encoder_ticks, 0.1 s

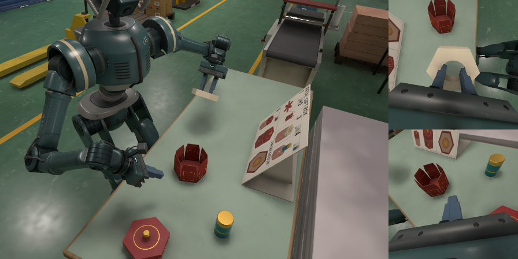R joints 18 39 -2 110 -101 83 -36, 477 -222 131, 37 68 -63, 87 -49 0, 0. L joints 33 63 -16 133 -81 90 -25, 342 197 197, 11 -53 -84, -99 -16 -3, 32. Torso joints 361. Base. Camera 864 -609 771, -44 63 -63, 78 62 8
2257,2492,2029,3304,900,2988,1633,0,2423,2765,1871,3558,1128,3067,1764,32,361,0,0,2048

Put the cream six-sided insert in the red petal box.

2256,2492,2029,3304,901,2988,1632,0,2568,2618,1735,3505,1066,3141,1754,38,361,0,0,2048
